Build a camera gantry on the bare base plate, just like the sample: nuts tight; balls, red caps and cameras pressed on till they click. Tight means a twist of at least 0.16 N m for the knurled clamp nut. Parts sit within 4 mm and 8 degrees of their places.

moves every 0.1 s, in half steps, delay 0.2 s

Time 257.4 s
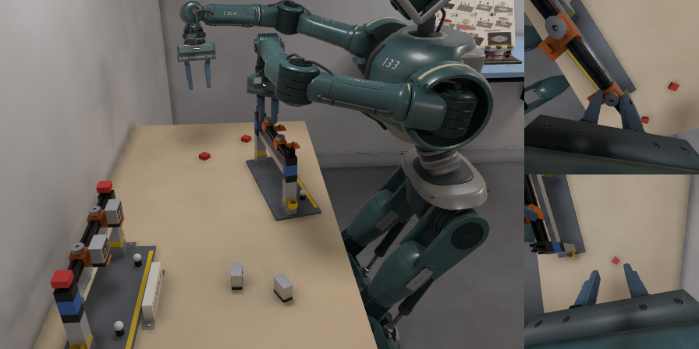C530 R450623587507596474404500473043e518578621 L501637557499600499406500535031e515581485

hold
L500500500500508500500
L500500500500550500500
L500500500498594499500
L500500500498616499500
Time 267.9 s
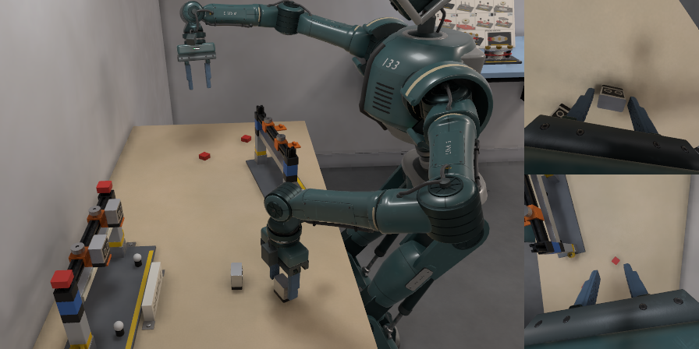C530 R450623587507596474404500473043e518578621 L508678433501600500550500413060e568600394

L500500500500500500460
L500500500500500500460
L500500500500500500490
L500500500500500500490
L500500500500500500490
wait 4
L500490500
L500480503
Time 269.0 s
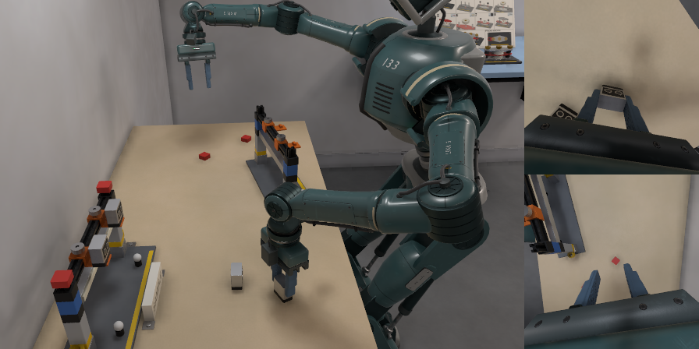C530 R450623587507596474404500473043e518578621 L508678433501600500550500413041e568600394

L506466515500502500500
L513454532
L524446558500504500500
L535444581500506500500
L542446598500508500500
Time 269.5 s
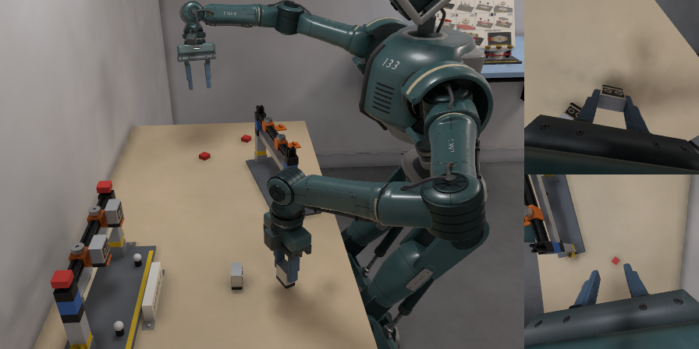C530 R450623587507596474404500473043e518578621 L511668440501600500548500412041e568598394

L546450609500510500500e450492518
L547450612500510500500e433488527
L547448612501508498500
L550450611501508498500
L550450611501508498500
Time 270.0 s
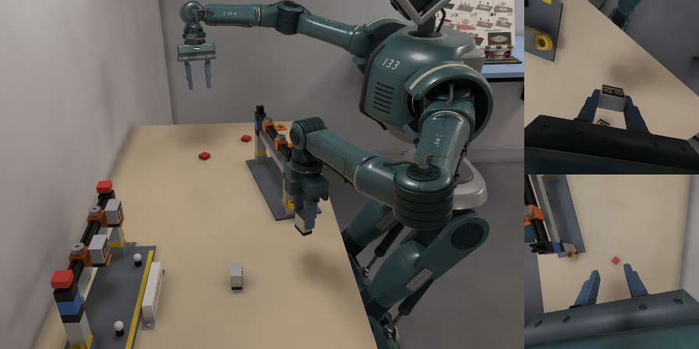C530 R450623587507596474404500473043e518578621 L523654468500600499541499409041e553596400

L547448612500508500500
L542448611500508500500
L530452611501508498500
L509454609501508498500
L480454607501508498500e441464613
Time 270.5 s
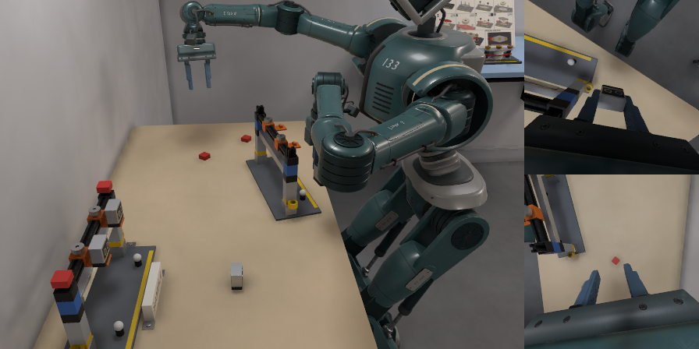C530 R450623587507596474404500473043e518578621 L534640498500600499534499406041e526591424

L457456605502508501500e457464598
L443462597502506501500
L439472586502506501500
L447486568
L463502547502504501500
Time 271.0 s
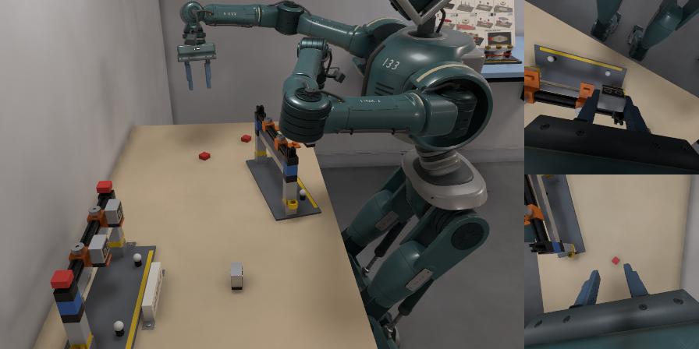C530 R450623587507596474404500473043e518578621 L524630525500600498528499404041e515584452

L479514525
L491516508
L497510500
hold
hold
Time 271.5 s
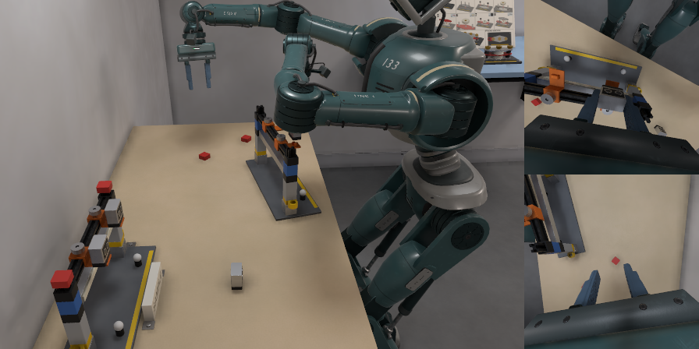C530 R450623587507596474404500473043e518578621 L519632531500600499526499403041e514585458

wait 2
L498502499
L498504499
L500508500
L500508500500498500500
L500508500
L500508500500498497500
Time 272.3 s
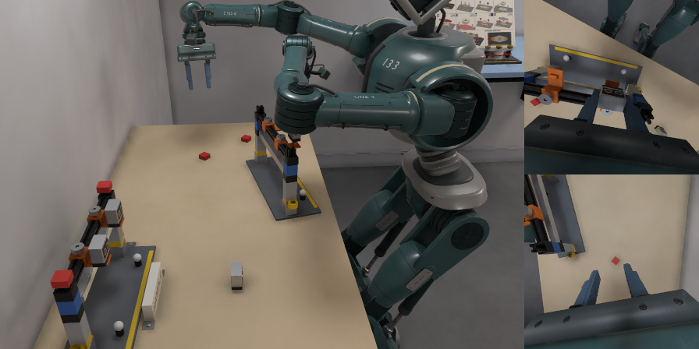C530 R450623587507596474404500473043e518578621 L518633531500600499526499403041e514585457

L500510500
L500510500500500500500
L500510500
L500510500
L500508500
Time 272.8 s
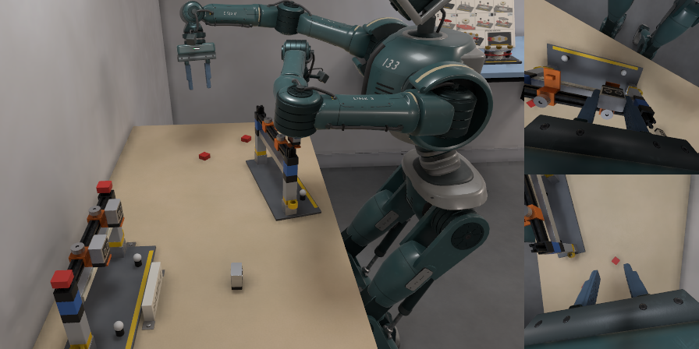C530 R450623587507596474404500473043e518578621 L518636531500600499527499404041e514587457

hold
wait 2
L498500499
L497502500
L497506500
L498508499
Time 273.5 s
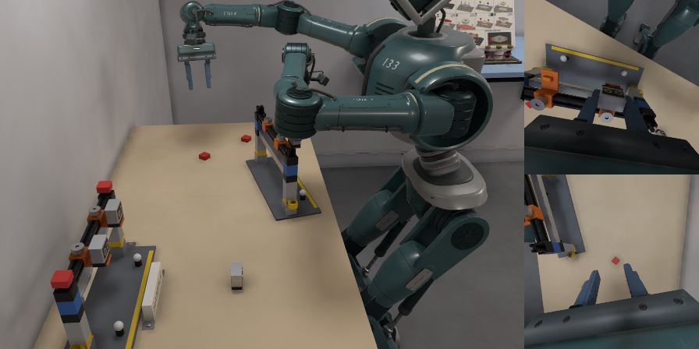C530 R450623587507596474404500473043e518578621 L518637531500600499527499404041e514588457

L498512499
L498514499
L498516499
L497520498
L497524498
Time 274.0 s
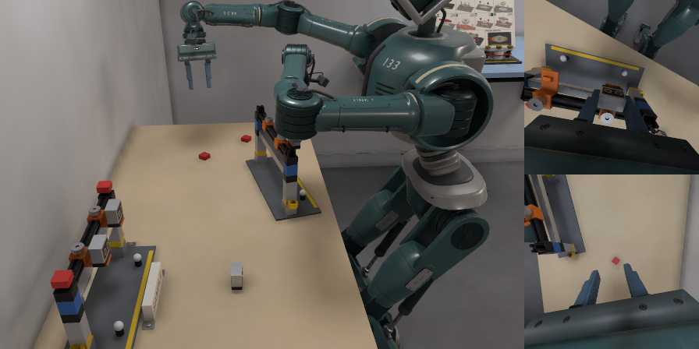C530 R450622587507596474404500473043e518578621 L518638531500600499527499404041e514588457

L497500500
hold
hold
hold
hold
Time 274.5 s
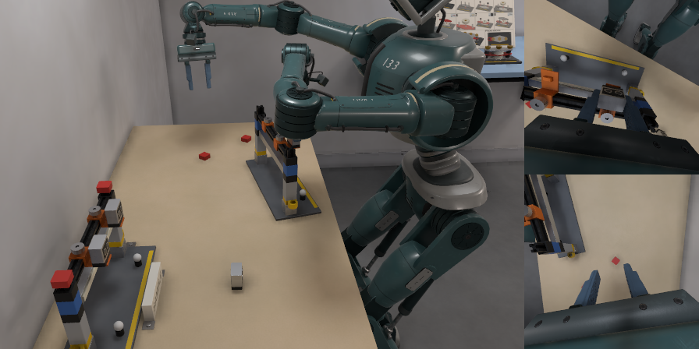C530 R450623587507596474404500473043e518578621 L518637531500600499527499404041e514588457

hold
L500504497
L500508497
L500512497
L498516499
L498518499
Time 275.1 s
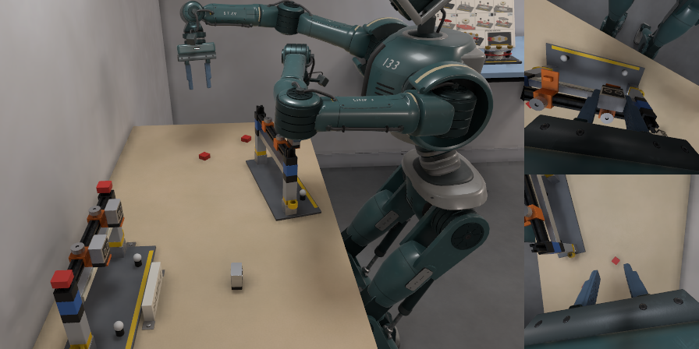C530 R450622587507596474404500473043e518578621 L518638531500600500527500404041e514588457

L498522499
L500526497498500499500
L497528498
L497532498
L495536496
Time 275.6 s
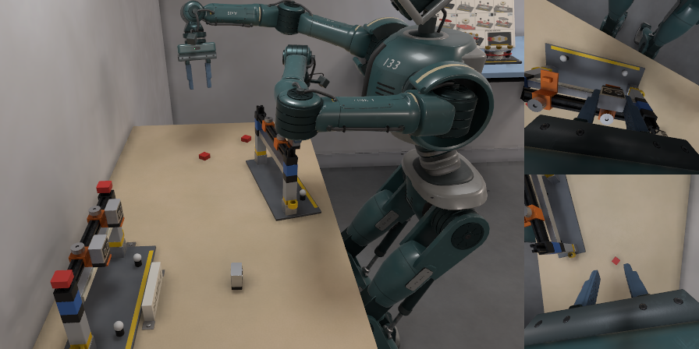C530 R450622587507596474404500473043e518578621 L519638531499600499527500404041e514588457

L494532495
L492532494
L492534494
L492536494
L492534494
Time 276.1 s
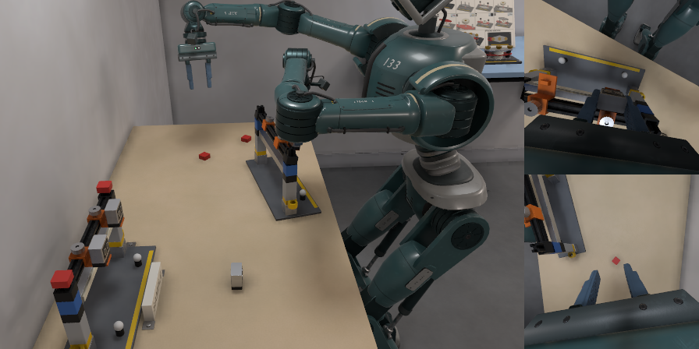C530 R450622587507596474404500473043e518578621 L519640532501600500526499403042e514590457

L494530495
hold
hold
hold
hold
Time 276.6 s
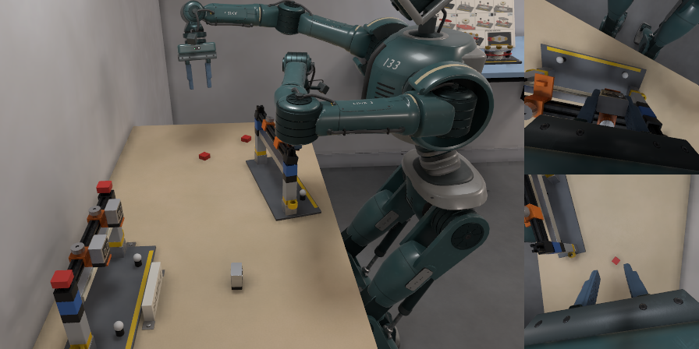C530 R450622587507596474404500473043e518578621 L519643531500600500526499404041e514591457

L495524496
hold
hold
hold
hold
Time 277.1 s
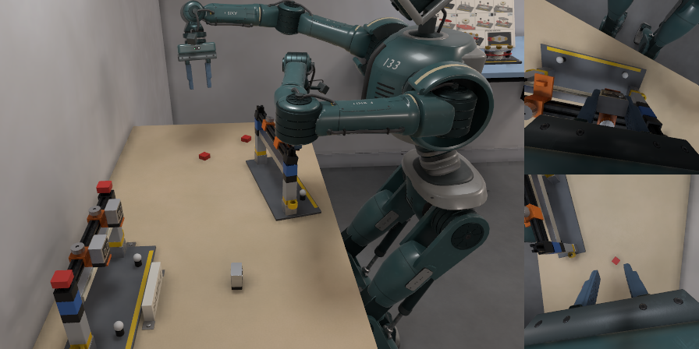C530 R450622587507596474404500473043e518578621 L519643531500600499526499404041e514591457

hold
hold
hold
hold
hold
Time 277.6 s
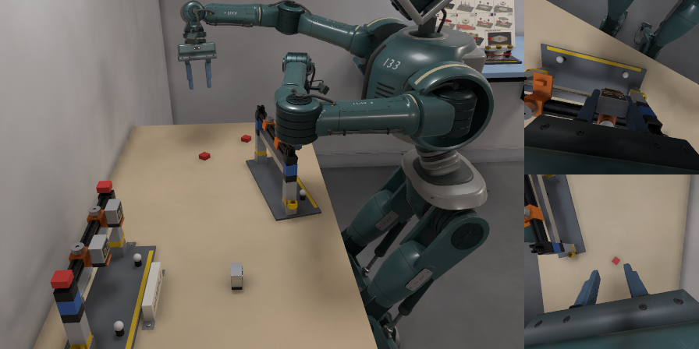C530 R450622587507596474404500473043e518578621 L519643531500600499526500403041e514591457

hold
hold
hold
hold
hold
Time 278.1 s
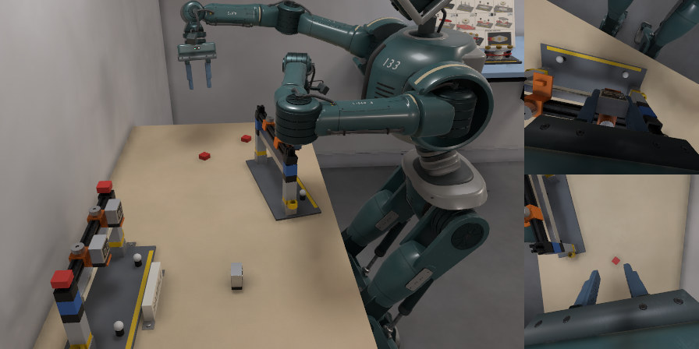C530 R450622587507596474404500473043e518578621 L519643531500600499526500403041e514591457

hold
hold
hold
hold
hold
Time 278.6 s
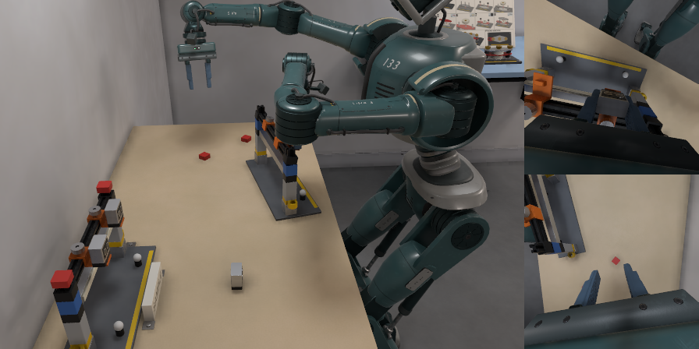C530 R450622587507596474404500473043e518578621 L519643531500600499526500403041e514591457

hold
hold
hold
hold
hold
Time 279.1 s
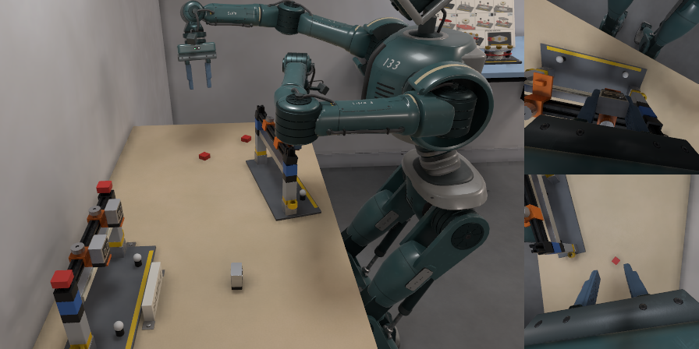C530 R450622587507596474404500473043e518578621 L519643531500600499526500403041e514591457

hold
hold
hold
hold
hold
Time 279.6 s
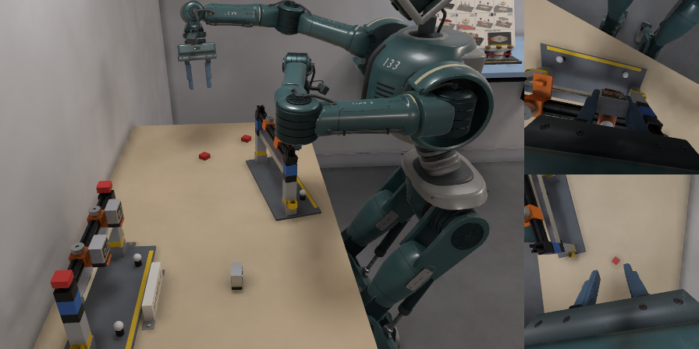C530 R450622587507596474404500473043e518578621 L519643531500600499526500403041e514591457

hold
L497500500500500500500
hold
hold
L498504499
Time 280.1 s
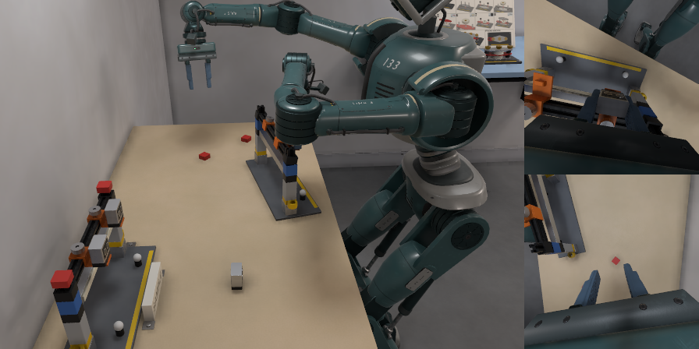C530 R450623587507596474404500473043e518578621 L519643531501600500526499403041e514591457

L500500500500500500500
hold
hold
hold
hold
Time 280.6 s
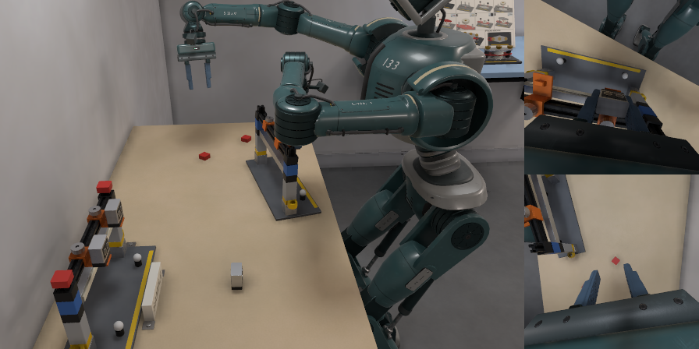C530 R450622587507596474404500473043e518578621 L519642531502600500526499403041e514591457

L500502500500500500515
hold
hold
L500500500
hold
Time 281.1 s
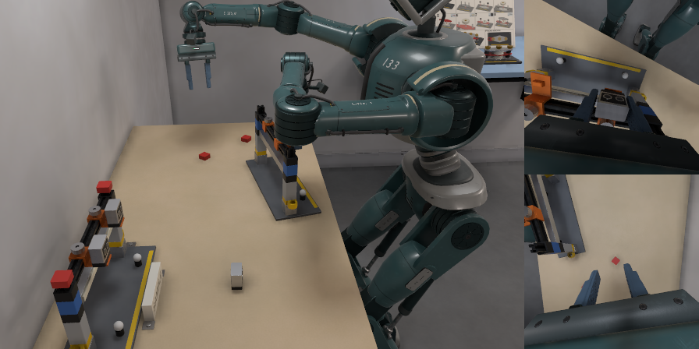C530 R450622587507596474404500473043e518578621 L519643531502600500526499403056e514591457

L498502499499498502500
L496500495
L496478495
L493454492
L479446477499502502500
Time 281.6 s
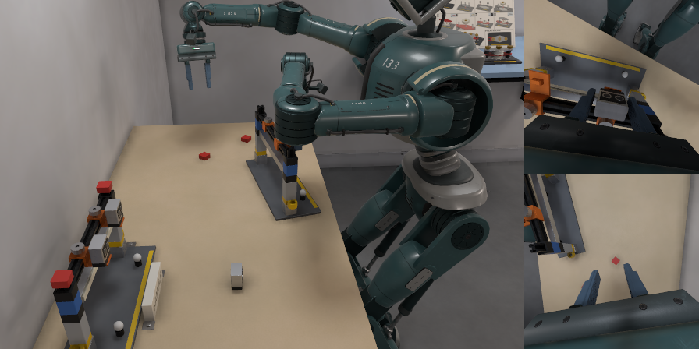C530 R450623587507596474404500473043e518578621 L518641531501600499527499404056e514590457

L467450458500504500504
L450468433500506500500
L438488409497508500500
L437506394498508499500
L443520393500508500500
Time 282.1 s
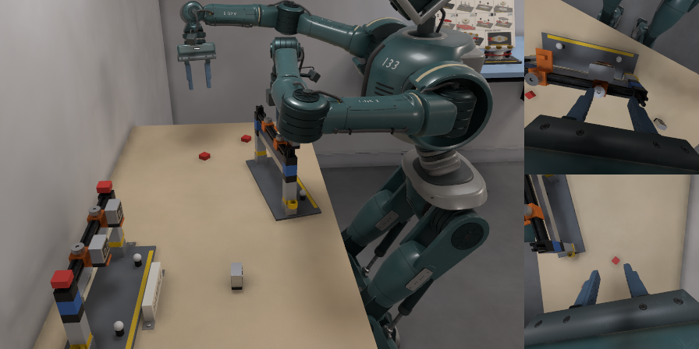C530 R450623587507596474404500473043e518578621 L508631517500600499522499403060e517586444

L448532389500510500500
L453538386497510500500
L456540385497508500500
L456540385500508500500
L456540385500510500500
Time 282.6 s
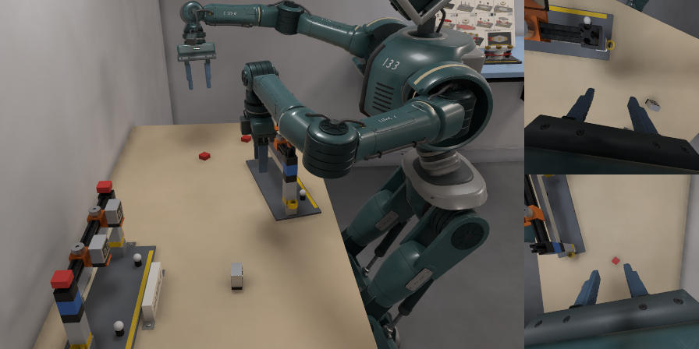C530 R450623587507596474404500473043e518578621 L494639487501600499514498401060e528592422

L459544387499510502500
L465550389499508502500
L474558394500508500500
L484564401500508500500
L490568413497506500500
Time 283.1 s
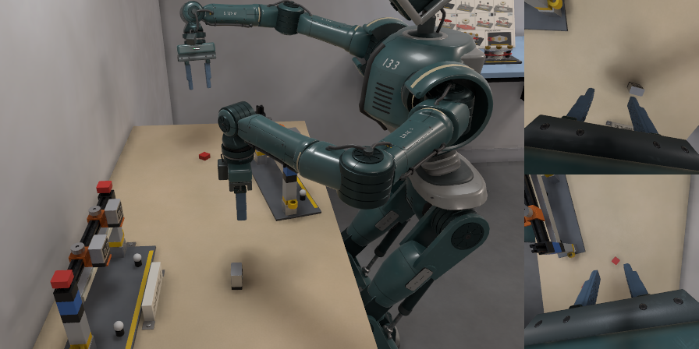C530 R450623587507596474404500473043e518578621 L484652457501600499506499400060e540597409

L496564435497504500500e521512485
L498554459
L498538479
L499524494
L500510500
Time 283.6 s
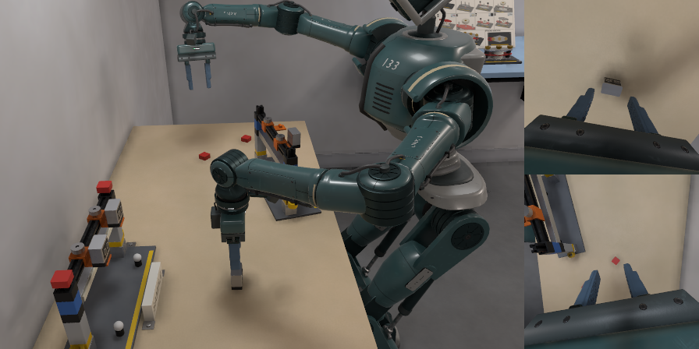C530 R450623587507596474404500473043e518578621 L483667441502600499502499400060e546601405

hold
hold
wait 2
L499506502502502501500
L500514503
L500526503502500501500
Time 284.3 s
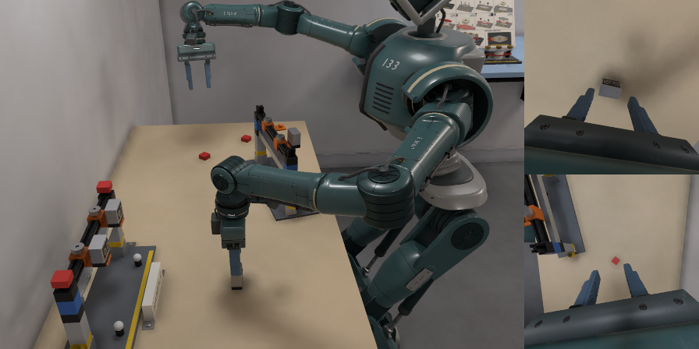C530 R450623587507596474404500473043e518578621 L483668441501600499502499400060e546602405

L499532504
L500532503
L499528502
L500522500
L500512500
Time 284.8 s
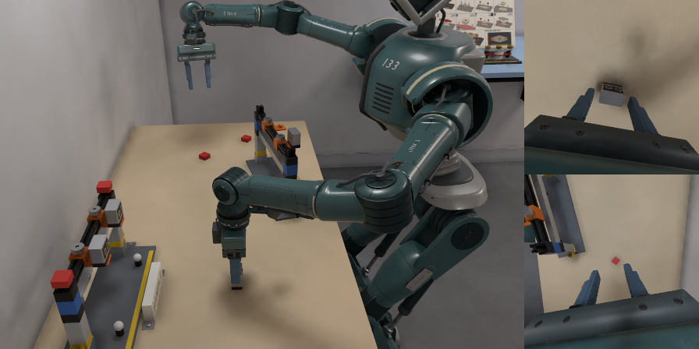C530 R450623587507596474404500473043e518578621 L483676442501600500502500400060e546605406

L500506500
hold
hold
L500500500500500500460
L500500500500500500460
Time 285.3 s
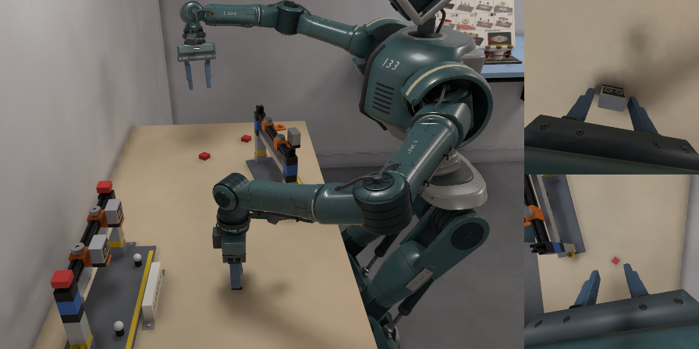C530 R450623587507596474404500473043e518578621 L483678442501600500502500400060e545606406

L500500500500500500460
L500500500500500500460
L500500500500500500490
L500500500500500500490
L500500500500500500490
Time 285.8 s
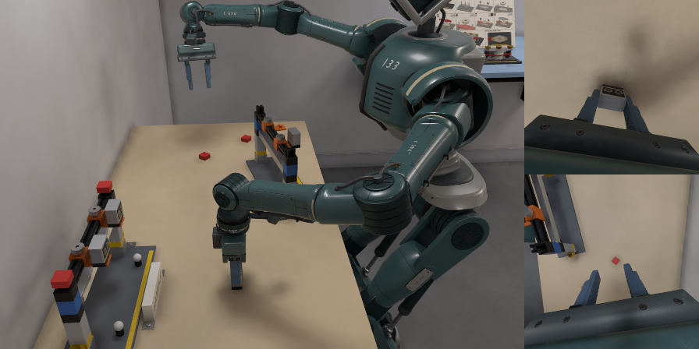C530 R450623587507596474404500473043e518578621 L483678442501600500502500400041e545606406

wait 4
L500490500
L502478501
L503456510500498500500
L505434524
L509414542500498500500
L514400558500496500500
L515394571
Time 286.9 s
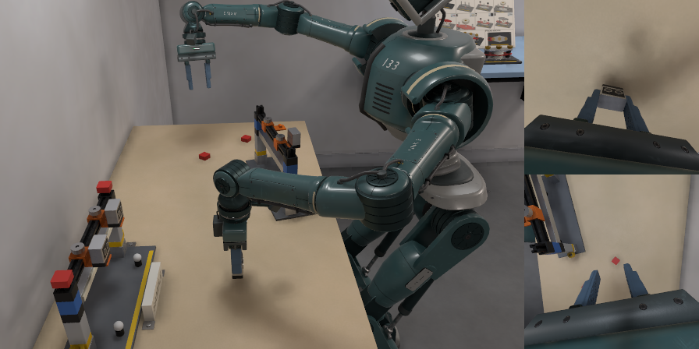C530 R450623587507596474404500473043e518578621 L483667446500600500503500400041e545601405

L517392575501496498500
L517390577501494498500e467456525
L519392579e462452534
L519400581500496500500e461452539
L520414587500494500500
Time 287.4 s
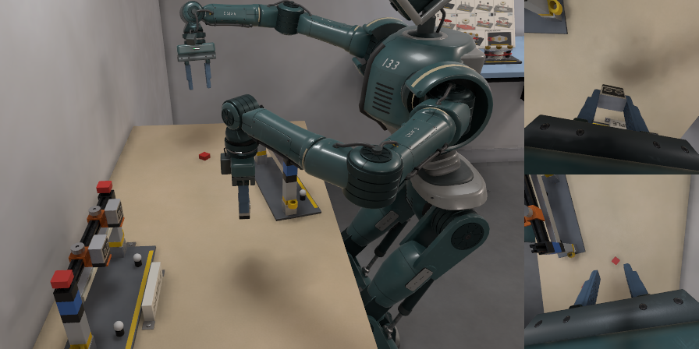C530 R450622587507596474404500473043e518578621 L488638465500600500507500400041e537590411

L522434598500494500500
L525460611501494498500
L527482622501494498500
L529494629500492500500
L530500631500492500500
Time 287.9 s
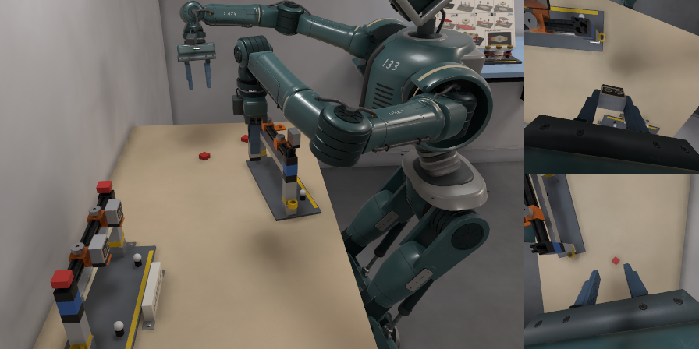C530 R450623587507596474404500473043e518578621 L494620491500600499513499401041e524582429

L532500631502492501500
L531500630502492501500
L530500631502492501500
L530500631501492498500
L529502629503494500500
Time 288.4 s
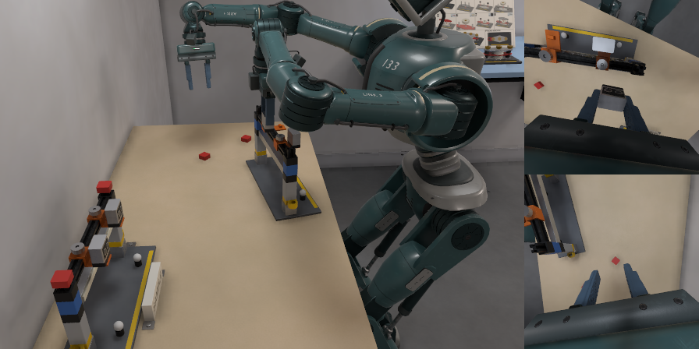C530 R450623587507596474404500473043e518578621 L502620526500600499520499402041e515578458

L526514616502494501500
L520526597502494501500
L512540564502496501500
L507548535
L502542514
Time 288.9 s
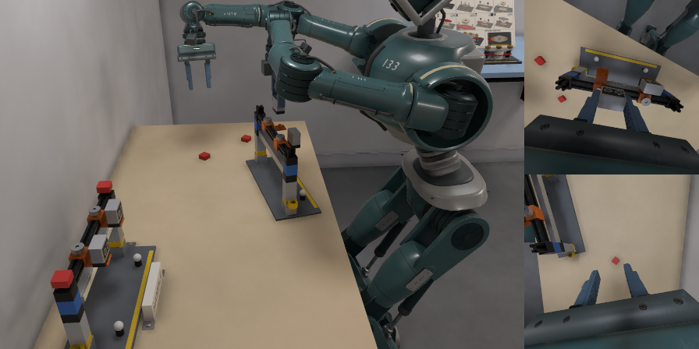C530 R450623587507596474404500473043e518578621 L509624557500600499526499403041e516579485

L499528504
hold
L498504499
L500500500
hold
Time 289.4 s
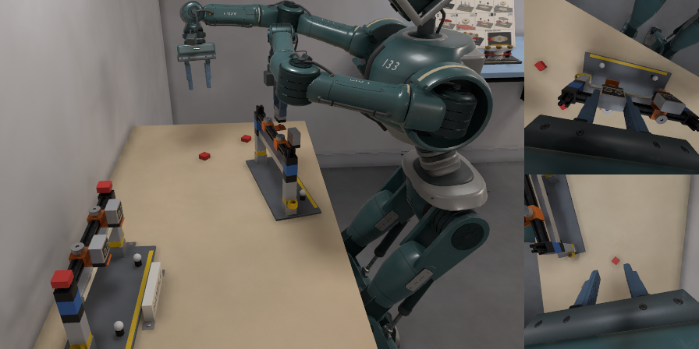C530 R450623587507596474404500473043e518578621 L509632560500600500526500404041e516582486

hold
L500502500
L500504500
L500508500
L502510501498498499500
L502510501
L502508501
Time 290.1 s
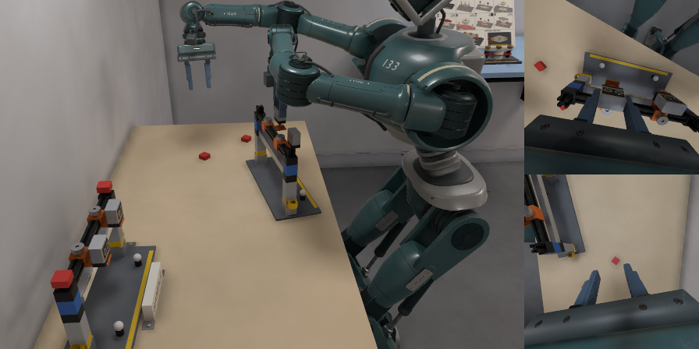C530 R450623587507596474404500473043e518578621 L509633560500600499526500404041e516583486

L500508500
L500510500
L500510500
L500510500
L500508500
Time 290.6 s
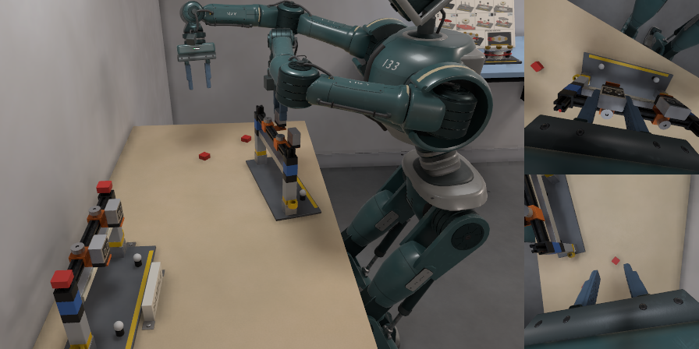C530 R450623587507596474404500473043e518578621 L510636560500600499527499404041e515584486

hold
hold
L500500500
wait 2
L500502497
L500506497
L501510498
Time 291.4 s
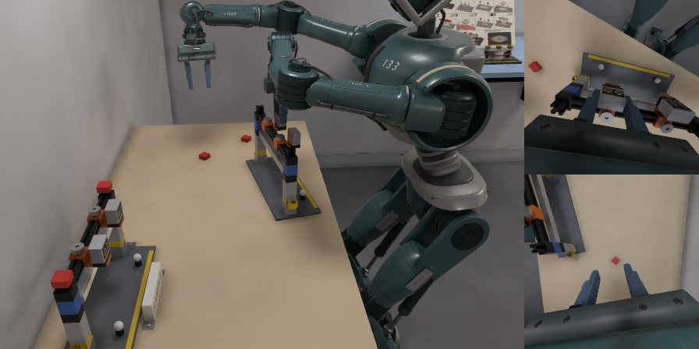C530 R450623587507596474404500473043e518578621 L510637560500600499527499404041e515585486

L500512500
L498514499
L498516499
L498520499
L498526499
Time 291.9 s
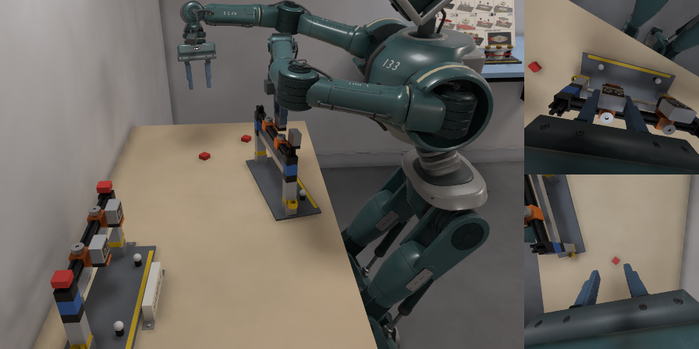C530 R450622587507596474404500473043e518578621 L510638560500600499527499404041e515585486

L497500500
hold
L498502499
hold
hold
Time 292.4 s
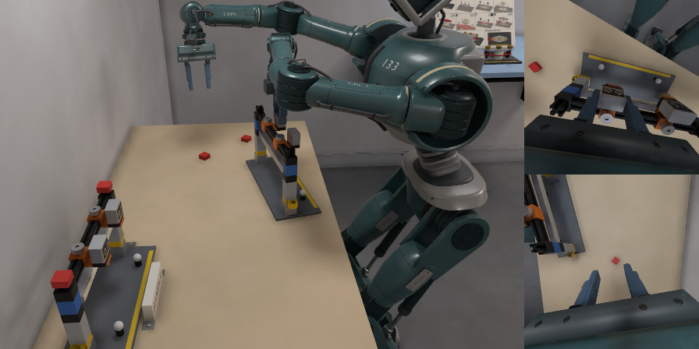C530 R450623587507596474404500473043e518578621 L510638560500600499527499404041e515585486

hold
L500500500500500500500
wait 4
R500516500500510500500 L500500500500500500515
R500536503500520500503
R501566508500536500500
R502590511500552500500
